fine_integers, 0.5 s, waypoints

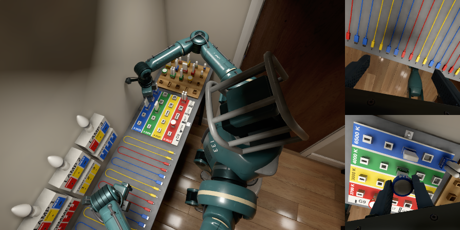R 481 -216 159, -1 0 -100, 40 -92 0, 33. L 394 314 234, 0 0 -100, 0 -100 0, 110. Base. Camera 169 322 1045, 16 -46 -87, -96 -27 -4
48054,-21623,15920,30740,6438,-156,3311,39426,31366,23376,-31406,-1,-9,11000,0,0,0

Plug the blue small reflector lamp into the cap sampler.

51959,-17007,9120,30733,6456,-61,0,39363,31338,23383,-31399,-2,16,11000,-6,11,2
